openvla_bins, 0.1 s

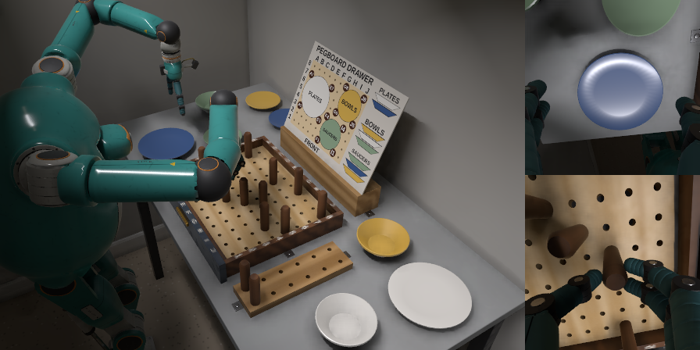R -106 5 1382, -3 81 58, -93 20 -32, 21, tips 0 -19 146, 12 19 147, -12 18 147. L -284 -251 1621, 2 78 62, 32 59 -74, 126, tips 0 75 145, 12 -74 147, -12 -74 147. Base. Camera 974, -2 -78 -62

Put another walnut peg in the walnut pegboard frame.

128 124 125 128 128 128 63 128 127 128 128 129 128 128 129 128 128 128 128 128 128 128 255 128 128 128 128 128 128 128 128 128 128 128 128
